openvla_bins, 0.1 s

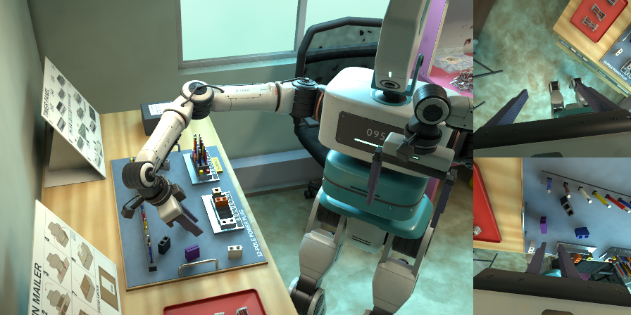R -111 182 1353, 44 54 72, -36 -62 69, 31. L 357 111 1099, -2 81 58, -86 -31 40, 128. Base. Camera 1035, 2 -81 -58

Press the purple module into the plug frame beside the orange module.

124 136 122 125 124 116 62 128 128 128 128 128 128 255 128 128 128
